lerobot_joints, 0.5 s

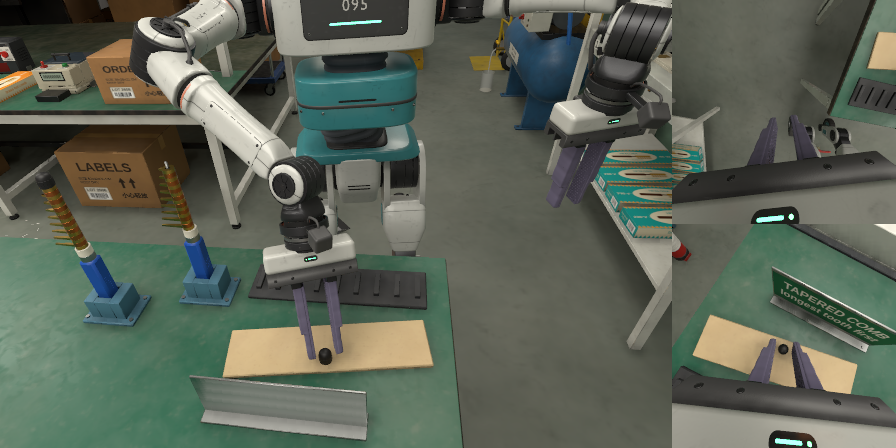R joints 93 15 -120 71 -98 48 53, 633 -80 45, 38 8 -92, 20 -98 0, 30. L joints 96 58 -93 95 -82 95 -131, 457 324 177, -10 -2 -99, 21 -98 0, 26. Torso joints 364. Base. Camera 1028 -31 590, -79 -3 -62, 1 100 -6
{"right_j1.pos": 92.8, "right_j2.pos": 14.9, "right_j3.pos": -119.8, "right_j4.pos": 71.4, "right_j5.pos": -97.7, "right_j6.pos": 47.5, "right_j7.pos": 53.0, "right_grip.pos": 24, "left_j1.pos": 95.7, "left_j2.pos": 57.9, "left_j3.pos": -93.0, "left_j4.pos": 94.6, "left_j5.pos": -82.2, "left_j6.pos": 95.5, "left_j7.pos": -131.0, "left_grip.pos": 20, "t1.pos": 363.6, "forward.pos": 0.0, "left.pos": 0.0, "turn_left.pos": 0.0}

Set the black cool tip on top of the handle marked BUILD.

{"right_j1.pos": 90.4, "right_j2.pos": 13.9, "right_j3.pos": -120.4, "right_j4.pos": 69.2, "right_j5.pos": -99.0, "right_j6.pos": 45.8, "right_j7.pos": 53.2, "right_grip.pos": 24, "left_j1.pos": 95.7, "left_j2.pos": 57.9, "left_j3.pos": -93.0, "left_j4.pos": 94.6, "left_j5.pos": -82.1, "left_j6.pos": 95.5, "left_j7.pos": -131.0, "left_grip.pos": 20, "t1.pos": 363.6, "forward.pos": -0.1, "left.pos": 0.0, "turn_left.pos": 0.0}
